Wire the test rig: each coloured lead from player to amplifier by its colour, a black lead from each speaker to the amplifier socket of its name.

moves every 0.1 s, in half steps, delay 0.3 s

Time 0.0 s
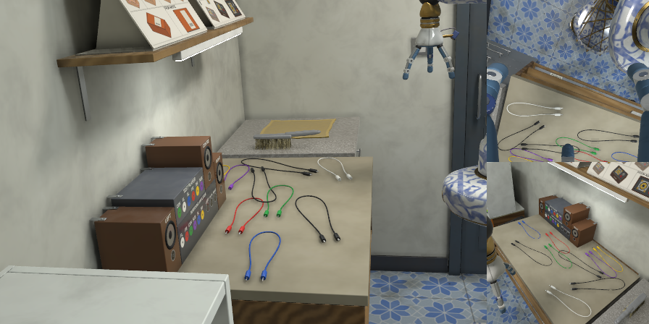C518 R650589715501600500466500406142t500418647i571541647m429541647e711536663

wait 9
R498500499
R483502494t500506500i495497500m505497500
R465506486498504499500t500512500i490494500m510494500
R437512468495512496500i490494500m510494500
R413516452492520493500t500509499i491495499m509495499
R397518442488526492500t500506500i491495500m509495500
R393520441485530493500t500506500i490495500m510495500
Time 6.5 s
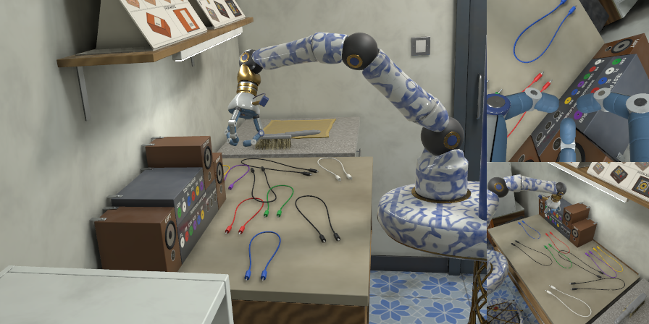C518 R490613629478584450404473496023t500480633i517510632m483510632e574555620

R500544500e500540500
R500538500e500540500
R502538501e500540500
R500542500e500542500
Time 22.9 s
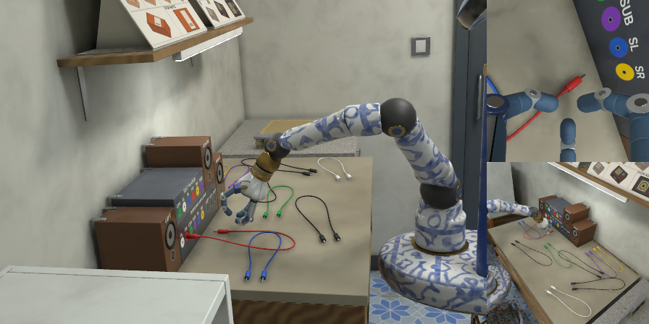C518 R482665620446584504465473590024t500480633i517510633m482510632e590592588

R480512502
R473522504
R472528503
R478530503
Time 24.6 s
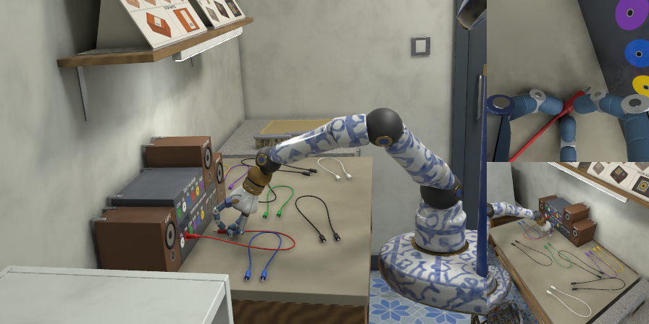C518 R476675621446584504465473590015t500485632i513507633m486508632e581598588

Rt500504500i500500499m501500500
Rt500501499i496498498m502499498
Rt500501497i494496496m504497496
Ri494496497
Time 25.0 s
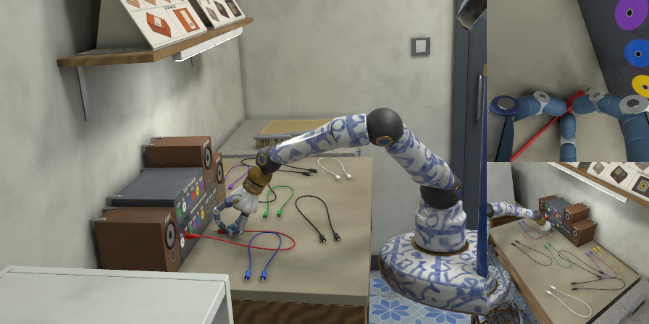C518 R476674621446584504465473590009t500489633i513507633m490506633e582598588

Rt500502498i496498499
Ri499499501m505497497
Rt500503498i500500502
Rm505497496
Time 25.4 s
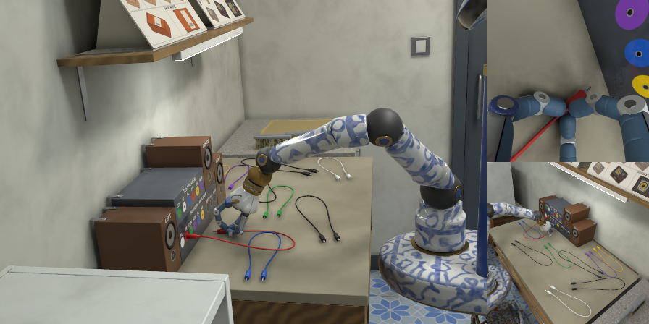C518 R476675621446584504465473590006t500489632i509505630m490506632e582598588

R500496500m505496496
R500486500t500504497m506496495
R498474499t500505497i499500501m506495494
R498468499t500505496i497499499m507495494
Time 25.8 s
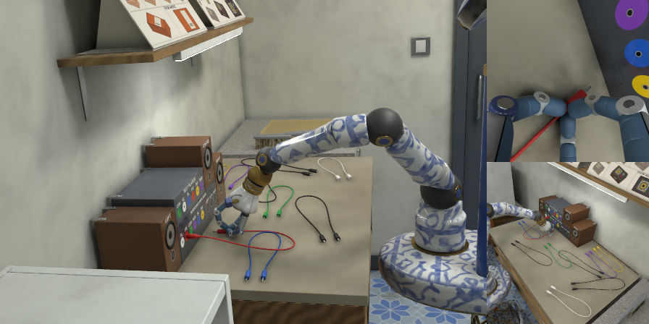C518 R476674621446584504465473590005t500489632i508504630m490506633e582598588

R500464500t500504498i495497497m506496496
R500460500t500505497i494497496m507495495
R500460500t500506497i495497496m508495495
R500464500i495497497
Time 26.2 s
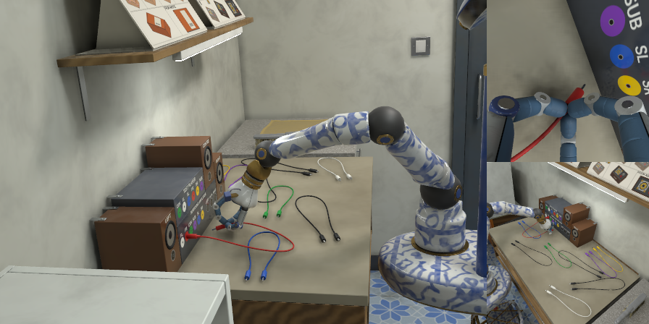C518 R476669620446584505465473590003t500490631i507504630m491506631e583597588

R500472500
Rm508494494
hold
hold
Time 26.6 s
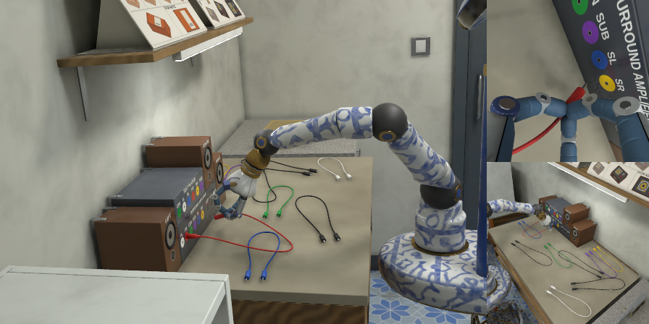C518 R476661620446584505465473590001t500491632i505503630m492506632e585595589

R508488490500498500500
R520480477500494500500
R545482454500476500500e550466502
R566488436500458500500e570450519
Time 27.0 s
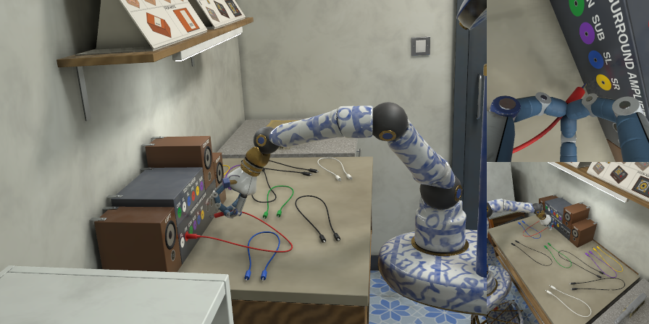C518 R476660620446584505465472590001t500490632i505503630m492506632e585595589

R575494426500446500500t500507496i494497496m509494493
R575500426500440500500t500508495i493496495m510493492
R568502428500436500500t500509494i492495494m512492491
R566502429498436499500t500509494m512492490
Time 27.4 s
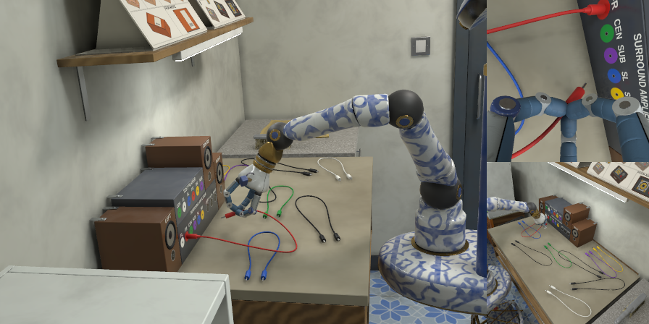C518 R486657609445583493447472580001t500490632i505503630m492506632e595588590

R565502433498436499500i491495494
R561500436498436499500t500510493i491495493m513491489
R562502434499436497500e506496513
R562506434499436497500e499500502
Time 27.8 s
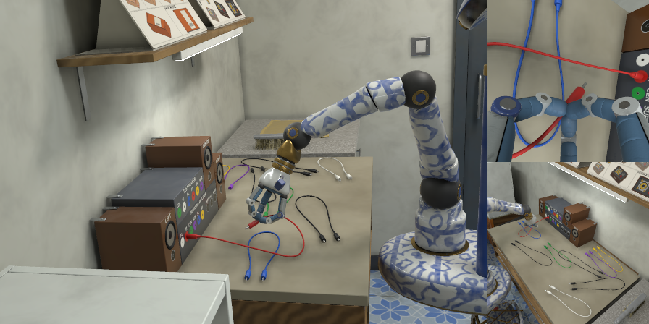C518 R501657593453583469417471548001t500491632i505503630m492506633e606579602

R560520434498436499500e489504494
R559536437498440499500e480510485
R553548442499448497500
R547552448499456497500
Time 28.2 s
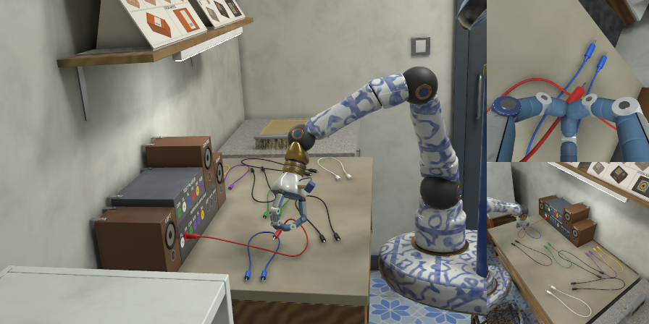C518 R515658579472583451404471505001t500491633i505503630m492506633e608577607

R536548461498468499500
R526540473498482499500t500507495i494496496m509493492
R518528485500492500500
R511518491
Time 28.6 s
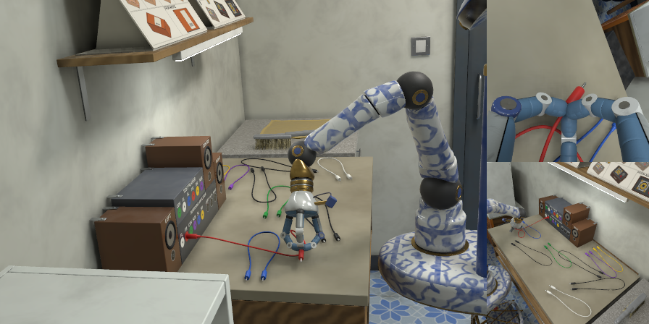C518 R526668566492582444409471471001t500491633i505503630m492506633e604579603

Rm509493493
R501502498
hold
hold
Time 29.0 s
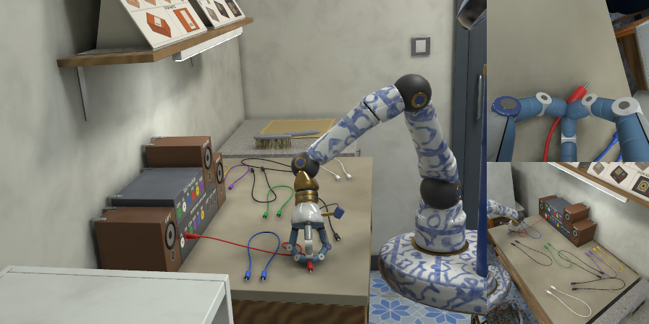C518 R530674563495582443410471466001t500491633i505503630m492506633e603580601

hold
Rt500505496i497498497m507495494
Rt500498498i504502500m499499497
Rt500491500i510506502m492503499
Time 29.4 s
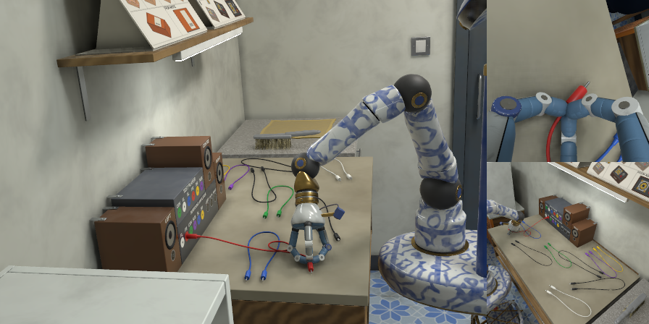C518 R530674563495582443410471466001t500491633i505503630m492506633e603581600

Rt500489500i512507503m490504500
hold
hold
Rt500499500m498501500
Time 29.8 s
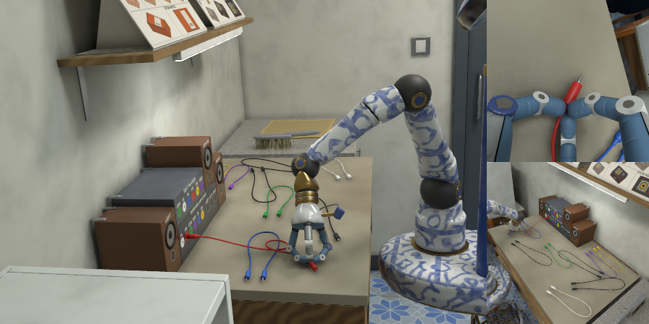C518 R530674563495582443410471466010t500486632i510506631m489507631e603581600

hold
hold
hold
R500494500
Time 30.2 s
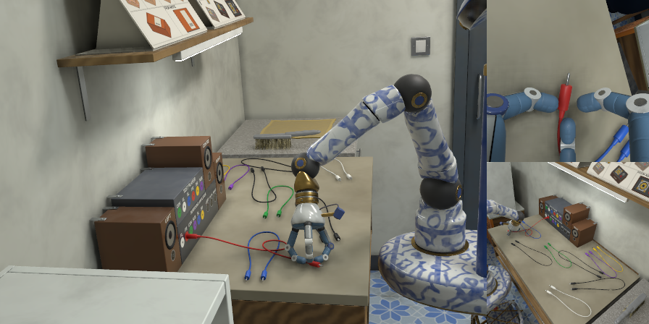C518 R530674563495582443410471466024t500480632i517510633m483510632e603581600

R500488500m500500501
R500476500
R500466500
R500458500
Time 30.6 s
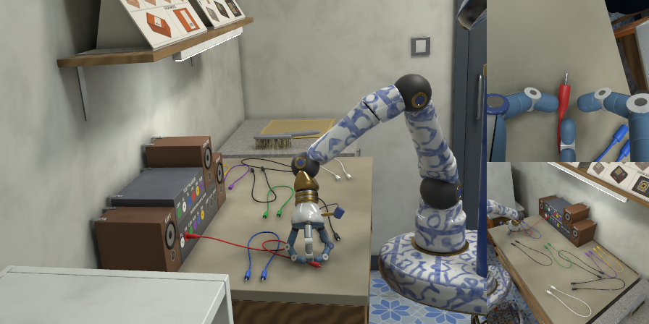C518 R530673563495582443410471466024t500480632i518510633m483510632e603580601

R500456500
R500468500
R500486500
hold
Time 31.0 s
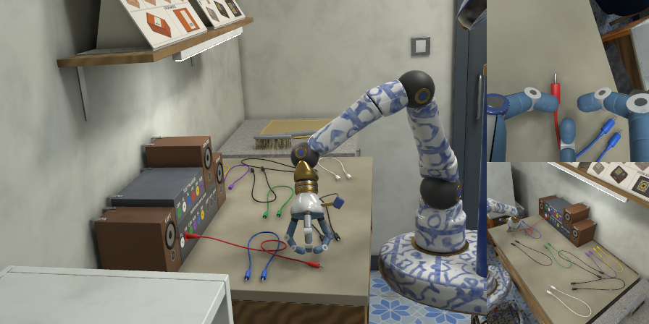C518 R530666563495582443410471466024t500480632i518510633m483510633e606579603

hold
R496488513
R492478531
R483474564498498499500
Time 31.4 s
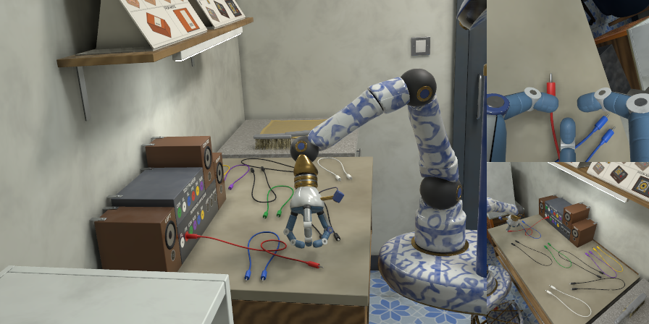C518 R530663563495582443410471466024t500480632i518510633m483510633e607578604

R475480593e478504508
R470490610501498498500
R468496616503496499500
R466500621502496501500
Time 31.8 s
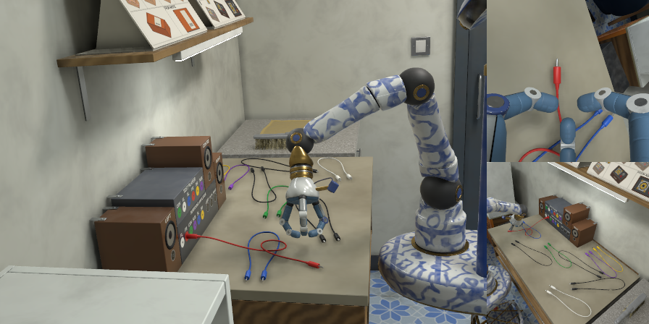C518 R527658573496582443411471466024t500480632i518510633m483510633e606578607

R466502621502496501500
R466502621502496501500e433530518
R466502621503496499500e431536523
R468502622e431538536
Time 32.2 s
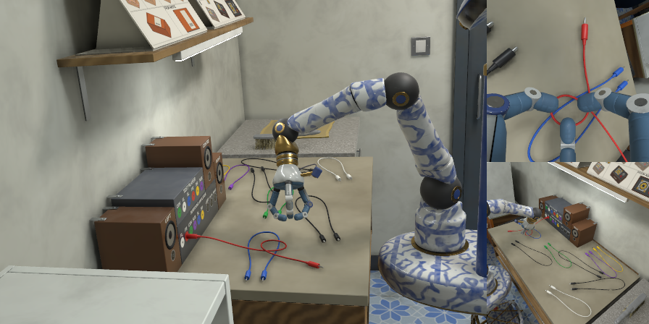C518 R521657598497582443411471463024t500480632i518510633m483510633e597580609

R468502620502498501500e434542547
R467504618502496501500e435546554
R468508614e439550562
R474524597502498501500e449548557
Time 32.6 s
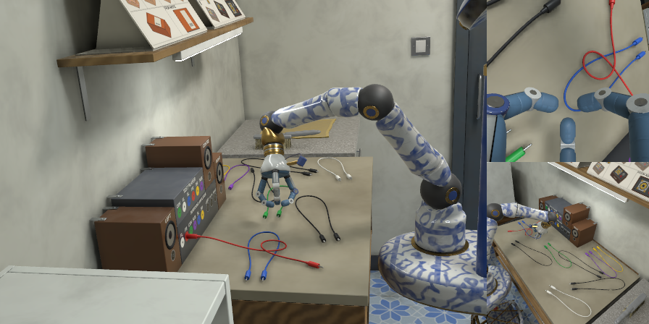C518 R514658624499583444412473461024t500480632i518510633m483510633e583588615

R479536575
R487532546
R493522527
R498512512
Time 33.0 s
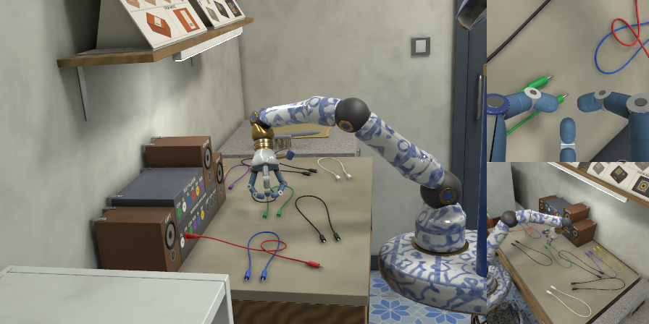C518 R508661647501584445413473458024t500480632i518510633m483510633e570598627

R499504504
hold
hold
R499506491
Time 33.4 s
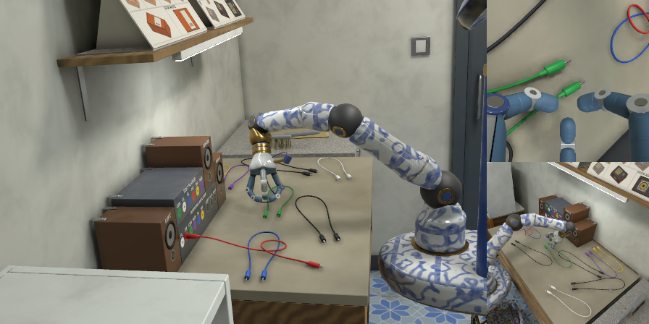C518 R506665652500584445413473459024t500480632i518510633m483510633e566603633

R499514483
R499522478
R498526480
R499528485
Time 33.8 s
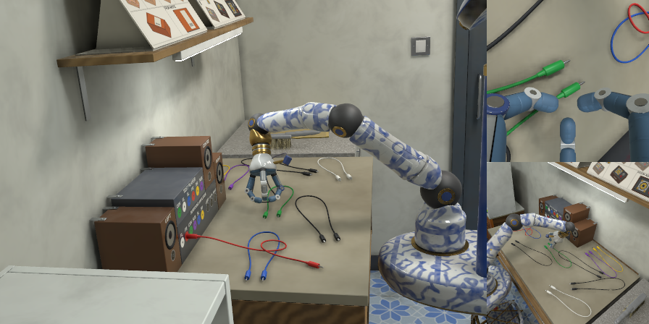C518 R506666651500584445413473458024t500480632i518510633m483510633e566603632

R501526492502500501500
R501522498
R500516500
R500508500
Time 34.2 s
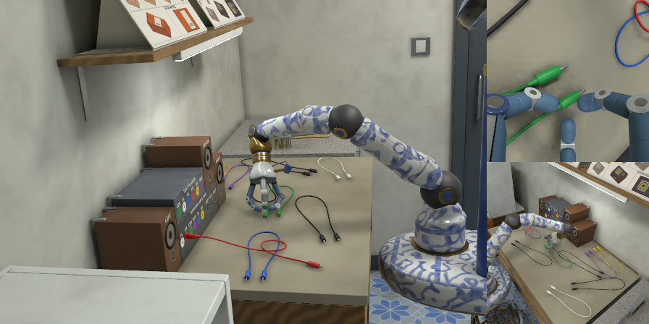C518 R506672647500584445413473458024t500480632i518510633m483510633e566603629

hold
hold
Rt500503501i496498500m503497500
Rt500504501i495497500m504497500
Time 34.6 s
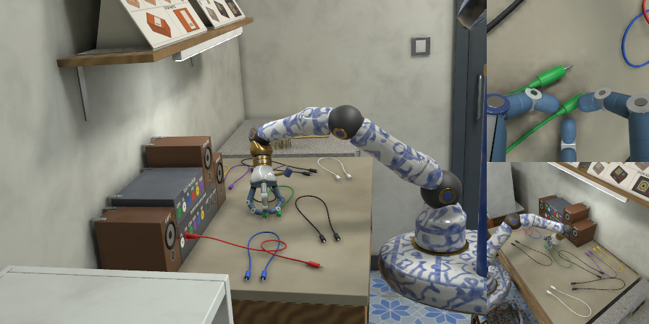C518 R506674647500584446413473458024t500480632i518510633m483510633e565603629

Rt500504501m504497500
Rt500504500i495497499m504497500
Rt500504500i499500500m504497500
Rt500504500m504497500
